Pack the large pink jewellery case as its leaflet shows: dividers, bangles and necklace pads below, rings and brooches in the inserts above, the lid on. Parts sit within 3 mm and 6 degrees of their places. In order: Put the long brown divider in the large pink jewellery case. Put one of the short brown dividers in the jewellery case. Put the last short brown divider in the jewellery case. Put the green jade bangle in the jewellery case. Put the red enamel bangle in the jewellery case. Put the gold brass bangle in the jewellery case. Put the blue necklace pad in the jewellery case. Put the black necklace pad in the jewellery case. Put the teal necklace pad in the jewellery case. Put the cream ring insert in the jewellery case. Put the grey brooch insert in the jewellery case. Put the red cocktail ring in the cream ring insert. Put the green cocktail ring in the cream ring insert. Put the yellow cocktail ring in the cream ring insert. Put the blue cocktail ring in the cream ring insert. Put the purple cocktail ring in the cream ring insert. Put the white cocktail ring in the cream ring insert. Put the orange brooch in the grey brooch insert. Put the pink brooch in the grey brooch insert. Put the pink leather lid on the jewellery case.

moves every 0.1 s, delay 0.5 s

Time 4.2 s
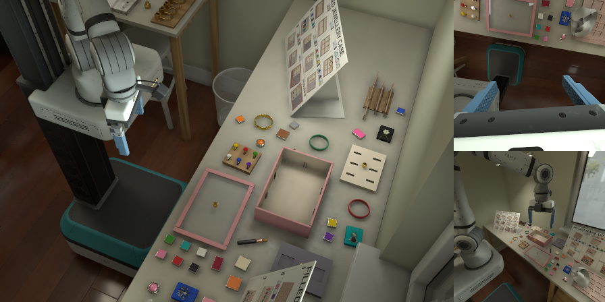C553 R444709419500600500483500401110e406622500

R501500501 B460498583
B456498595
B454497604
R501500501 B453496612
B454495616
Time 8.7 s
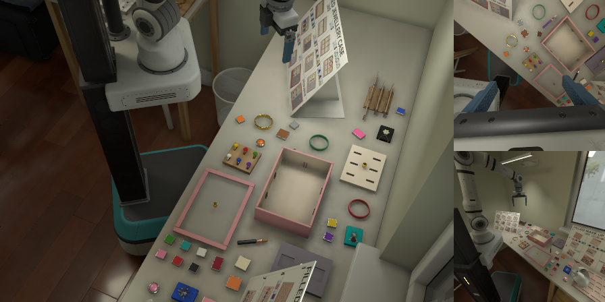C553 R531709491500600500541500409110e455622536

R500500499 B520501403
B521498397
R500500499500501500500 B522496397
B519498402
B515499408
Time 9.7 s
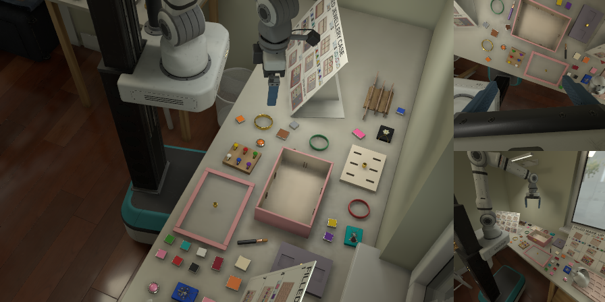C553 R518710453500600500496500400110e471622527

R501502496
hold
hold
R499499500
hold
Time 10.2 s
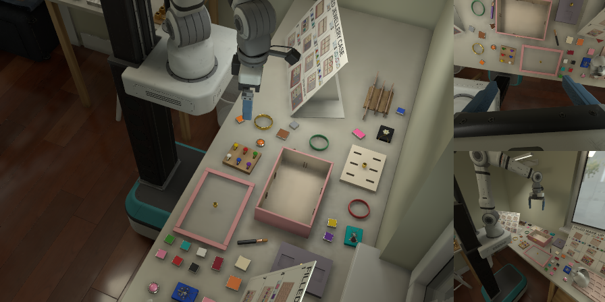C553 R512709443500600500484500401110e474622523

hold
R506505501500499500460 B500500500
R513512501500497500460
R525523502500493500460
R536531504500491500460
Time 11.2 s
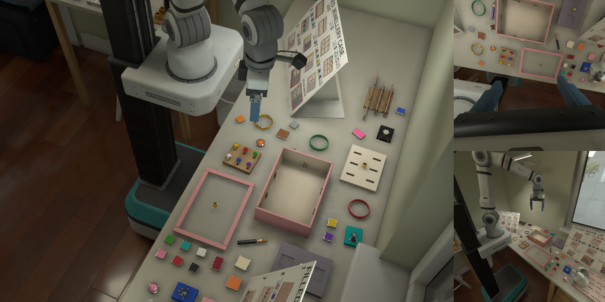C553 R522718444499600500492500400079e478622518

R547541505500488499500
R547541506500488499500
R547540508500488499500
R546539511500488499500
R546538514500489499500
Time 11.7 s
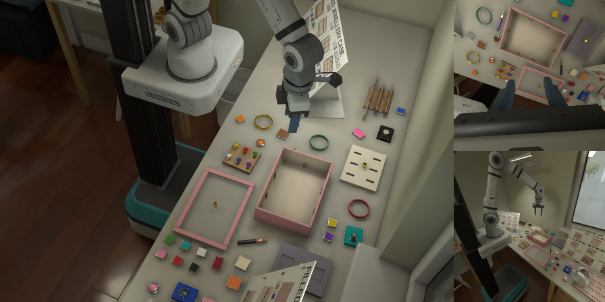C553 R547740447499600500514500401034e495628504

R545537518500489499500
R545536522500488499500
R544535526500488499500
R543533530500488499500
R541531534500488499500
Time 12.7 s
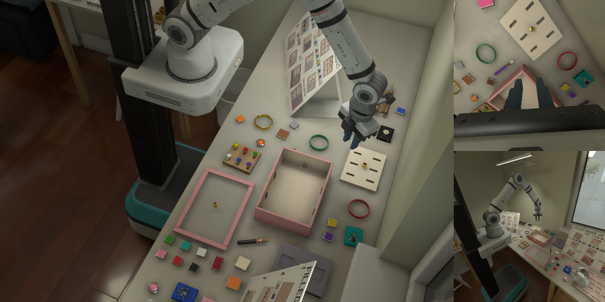C553 R595780466499600500555501416022e536655497

R525515554500489499500
R523512555500489499500
R521510557500488500500
R519508558501488500500
R516505559501488500500
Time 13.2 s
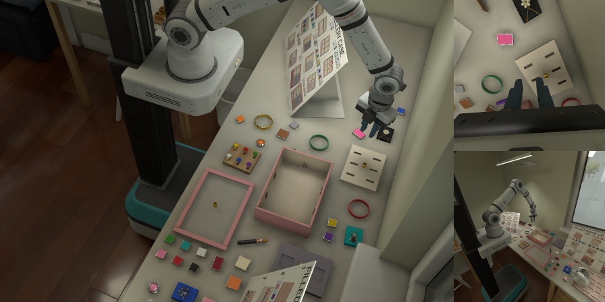C553 R611791488499600500570500428022e550666509

R514504559500489499500
R513503557500489499500
R512502551501490500500
R508502538501493500500
R505501524500496500500
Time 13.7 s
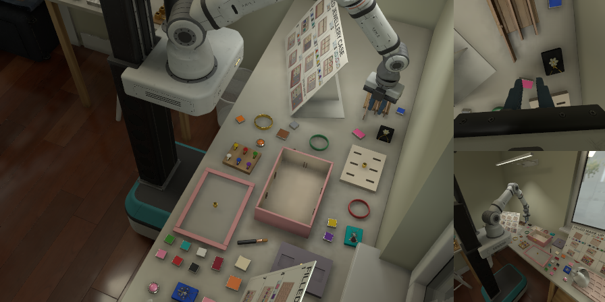C553 R624797522499600500585501447022e558673526

R502500511500498500500
R501500503
hold
hold
hold
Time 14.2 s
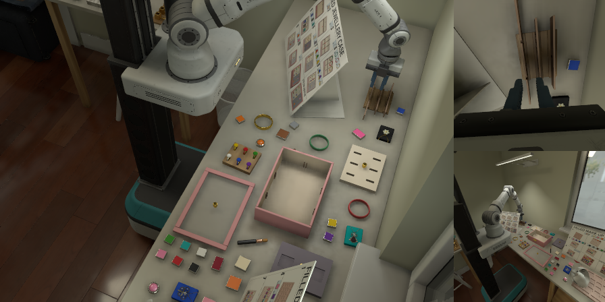C553 R629799545500600500592500460022e560678539

R499505502
R498512505
R498521506
R499526504
R499528502
R500525501
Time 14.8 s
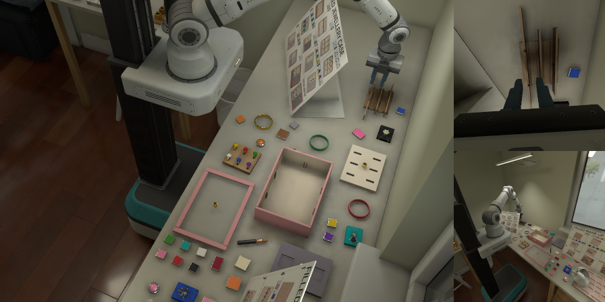C553 R630799546500600500592500461022e560678540

R500519500
R500513500
hold
hold
hold
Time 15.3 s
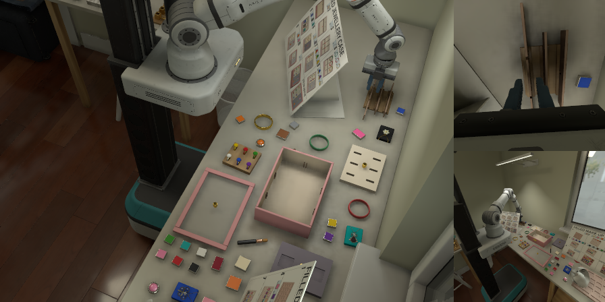C553 R629811548499600500592500461022e564687542

R499500499500500500478
hold
R500500500
hold
hold
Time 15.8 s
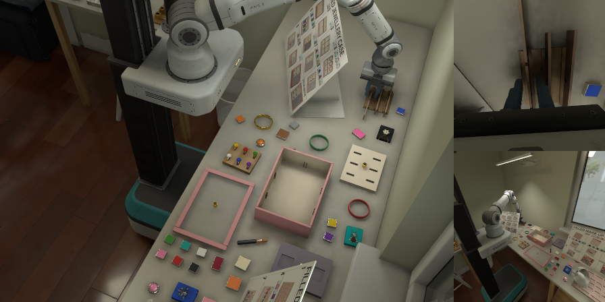C553 R629816548500600500592500461022e565690542

hold
hold
hold
R500493500
R500484500
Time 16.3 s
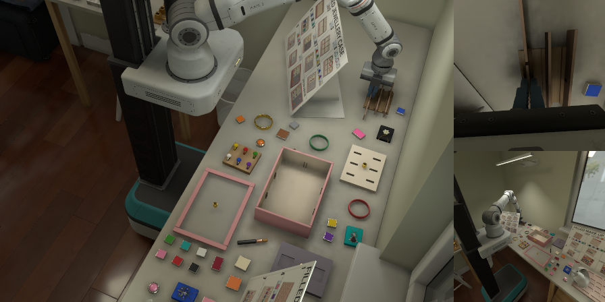C553 R629816548500600500592500461003e565690542

R499469499
R498458495
R495454480500499500500
R491459462500498500500
R488472448500498500500
R486485441500498500500
R485495438500498501500
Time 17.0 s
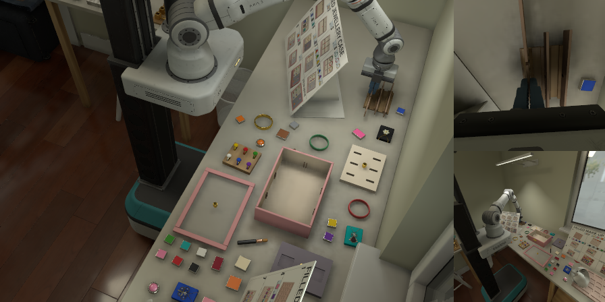C553 R629807548500600500592500461003e561681541

R485498438500498501500
R481500439500498500500
R477500440499498500500
R470502443499498500500
R465502446500498500500
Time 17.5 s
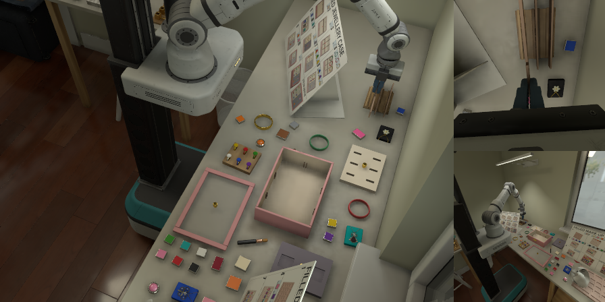C553 R623791524501600500593500464003e554668525

R461502449500498500500
R458503452500498500500
R455504455499498500500
R453504457499498501500
R451504458500498501500
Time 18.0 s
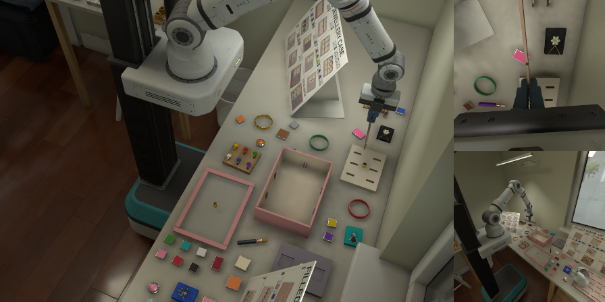C553 R608792489500600500595500468003e548664507

R450504460500498500500
R449504462500498500500
R448504463500498500500
R449505466500498501500
R453505470499498501500
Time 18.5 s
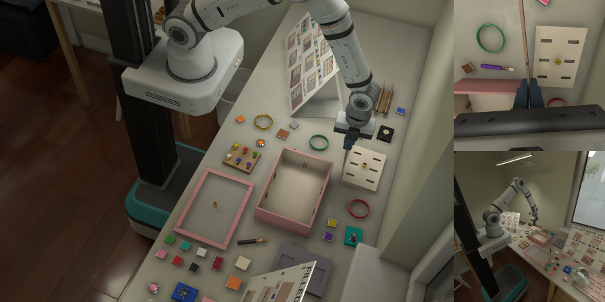C553 R586794467500600500596500471003e537659492

R465503478
R478502486500499500500
R489501494
hold
R500499500
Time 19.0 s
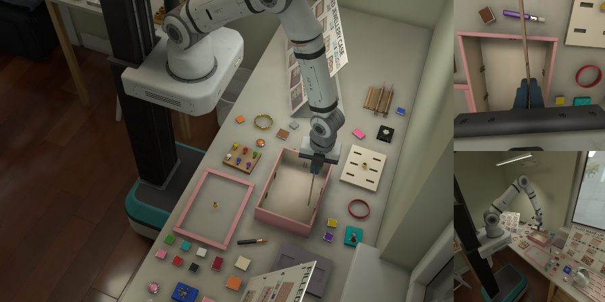C553 R559796447500600501597500475003e524656478

hold
hold
hold
R500504502
R499507504
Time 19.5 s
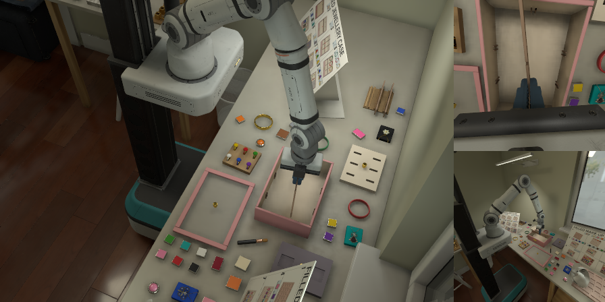C553 R550797442500600500597500476003e520656475

R499510503499500500500
R500511501499501500500
R500512500500505500500
R501513499500509500500
R500514500500511500500
R500513500500510500500
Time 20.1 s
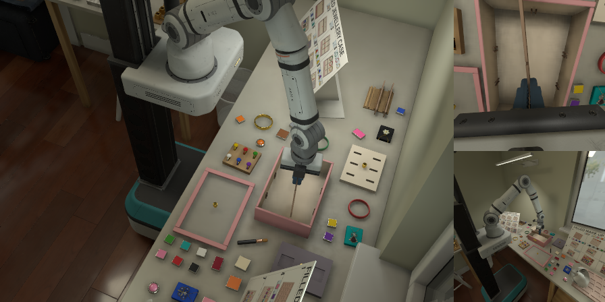C553 R550799443500600500597500476003e522657474

R500509500500506500500
R500504500
hold
hold
hold
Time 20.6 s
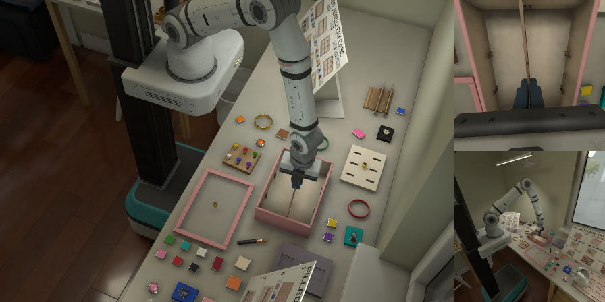C553 R550806443500600500593500464003e525663471

R499501500
R499502500
R499503500
R500503500
R500503501
hold
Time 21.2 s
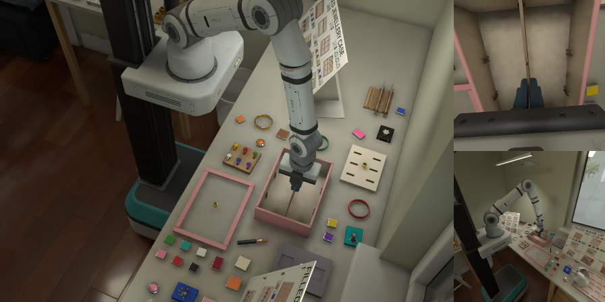C553 R550808443500600500592500461003e525664471

hold
R500500500
hold
hold
R500504500
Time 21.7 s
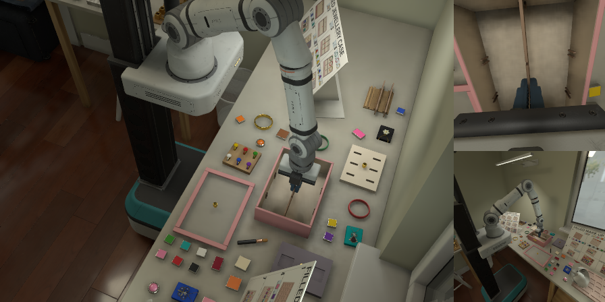C553 R550810443500600500592500461003e526665470

R500509500
R500512499
R500512500
R500509500
R500506500500500500514
R500503500500500500513
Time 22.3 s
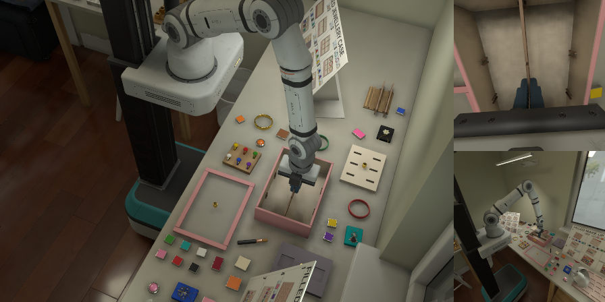C553 R550812443500600500592500460003e526666470

hold
hold
hold
hold
R500492500
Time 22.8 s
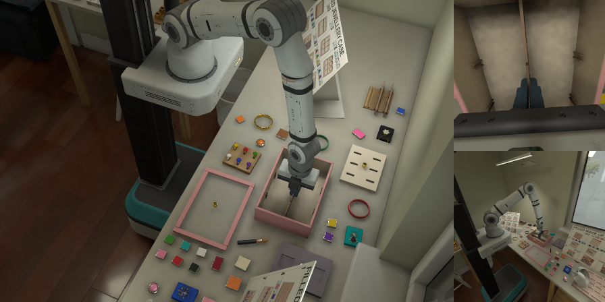C553 R550816443500600499592500460007e528670468

R500483500
R499470500
R501460501
R508460504
R517468508500500500506
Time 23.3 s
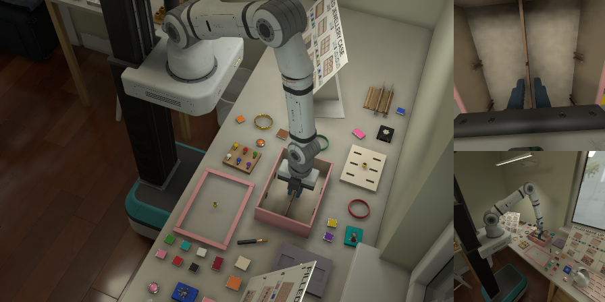C553 R550814443500600500592500460016e527669468

R533480514
R548489520
R555495524
R556497525
R555499525
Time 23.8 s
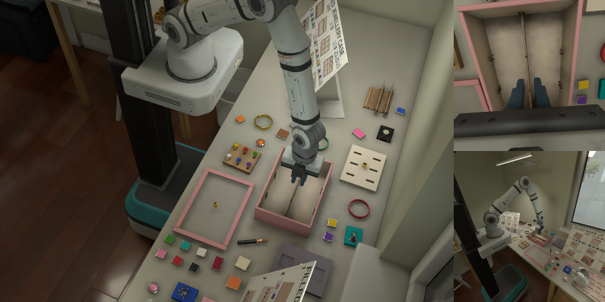C553 R554797445500600499592500460016e523656477

R555500526
R553501531
R549501536
R545501540
R542502544
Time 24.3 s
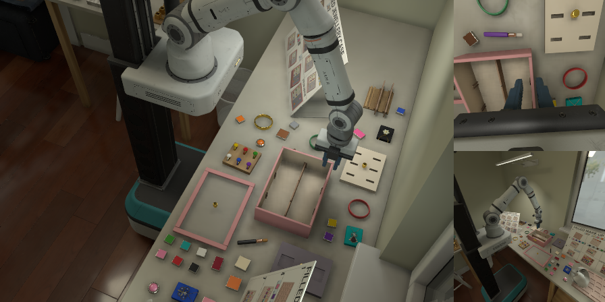C553 R585794458500600500592500460022e536660488

R540503546
R537503549
R534503550
R532503552
R530503553
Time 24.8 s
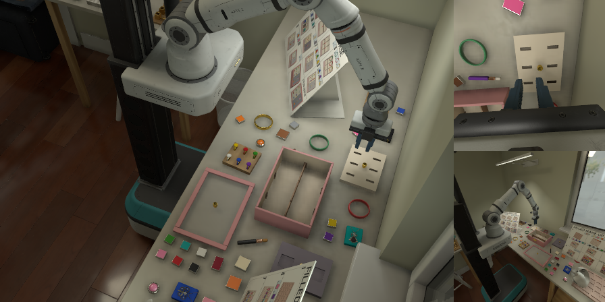C553 R608794476500600500592500460022e548667500

R529503554
R526504555500499500500
R525504555
R523504553
R520503548
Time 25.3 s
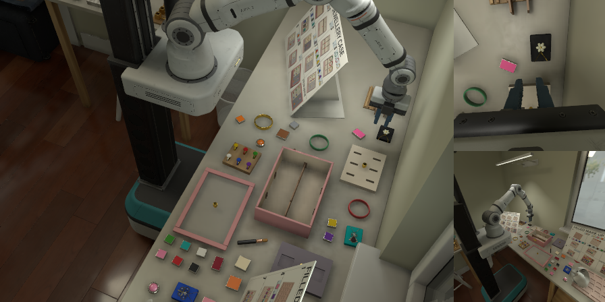C553 R628796507500600500592500460022e558675516

R514502535
R509501522
R504501510
hold
hold
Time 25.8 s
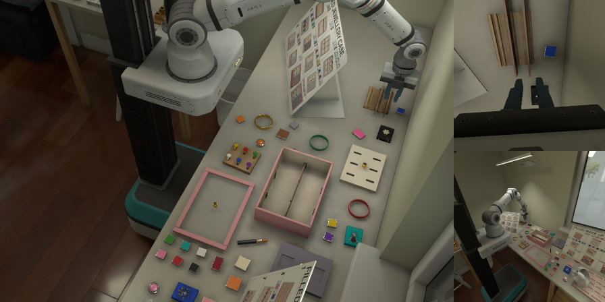C553 R641798534500600500592500461022e564685532

R500499500
hold
hold
hold
R500506500
R500513500
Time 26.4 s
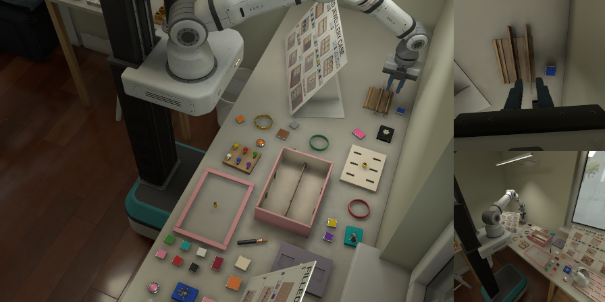C553 R642799538500600500592500461022e564688535

R500522500
R500526500
R500527500
R500525500
R500519500
R500512500
R500506500
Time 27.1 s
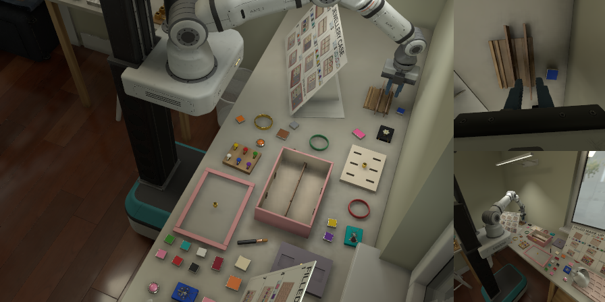C553 R642809538500600500592500461022e566694535

hold
hold
R500499500500500500478
hold
hold
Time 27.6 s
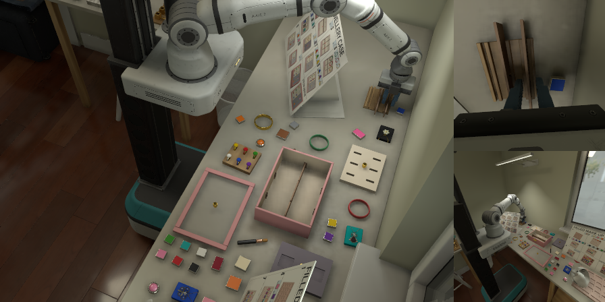C553 R642816538500600500592500461022e568701535

hold
hold
hold
hold
hold
hold
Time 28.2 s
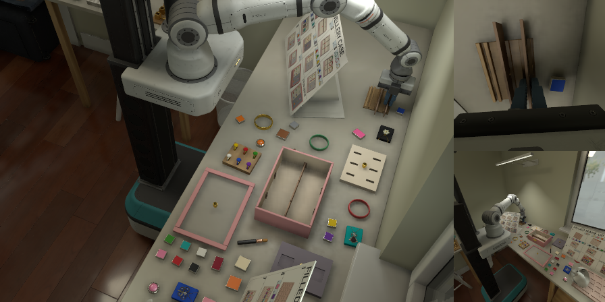C553 R642816538500600500592500461003e568701535

hold
hold
hold
R499493501
R499485500
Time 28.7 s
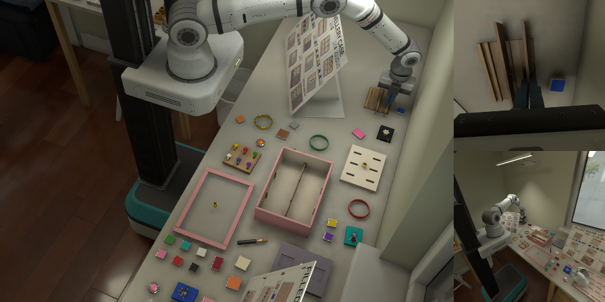C553 R642816538500600500592500461003e568701535

R500471500
R498461496
R493455483
R486458468
R480470455
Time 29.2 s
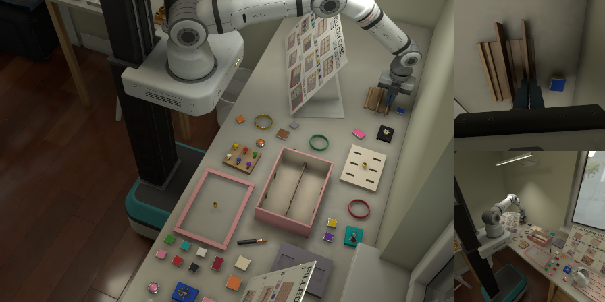C553 R642814538500600500592500461003e567698535

R477483447
R476493444500501500500
R475497443500503500500
R471500445500511501500
R468501447499520501500
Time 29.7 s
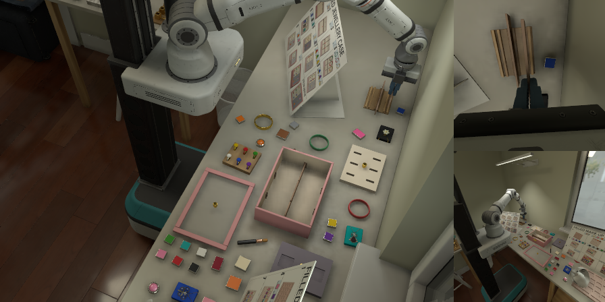C553 R637793526500600500592500461003e561680529

R463502451499524500500
R458502455500525500500
R454503459500526500500
R451504461499526500500
R449504465499525501500
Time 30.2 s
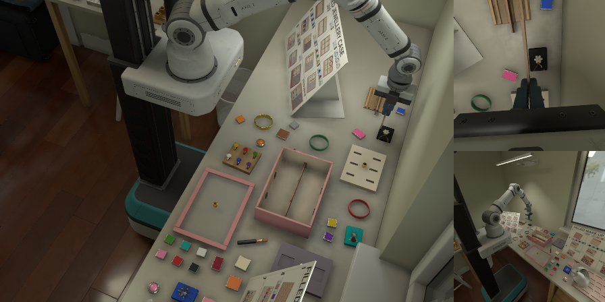C553 R622792496500600500585500447003e554671512

R447504468500525501500
R446505470500525500500
R445506472500525500500
R444505474500525501500
R444505476500525501500
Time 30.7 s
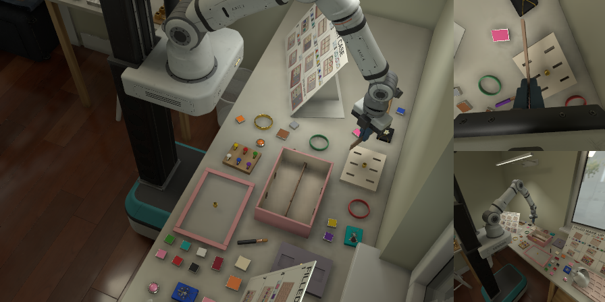C553 R597794474500600500551500414003e543662499

R445506478500524501500
R450506481499522501500
R463504486499516500500
R477502492500510500500
R489501496
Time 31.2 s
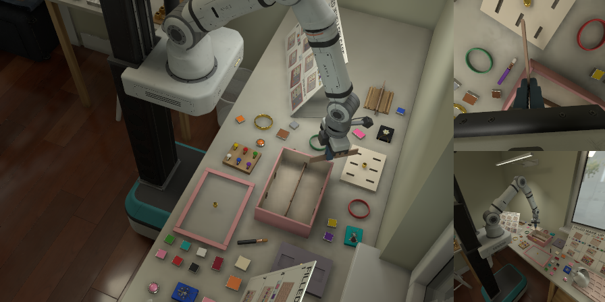C553 R570796461500600500511500401003e531656486

hold
hold
hold
hold
R500505500
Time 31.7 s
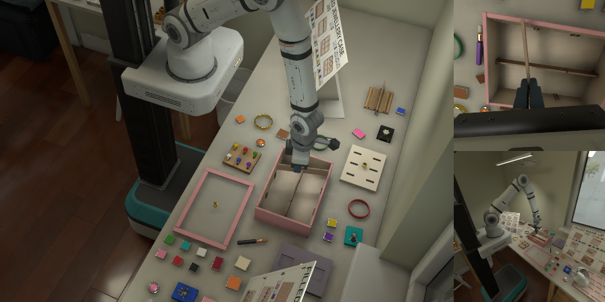C553 R550799453500600500480500402003e523654480

R501510500499501500500
R501513501499506500500
R501513502500511500500
R500514502500514500500
R501513501500513500500
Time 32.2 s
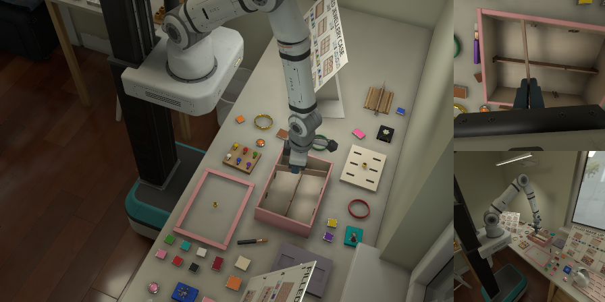C553 R550799453500600500481500402003e523655479

R501509501500508499500
R500504501
R500502500
hold
hold
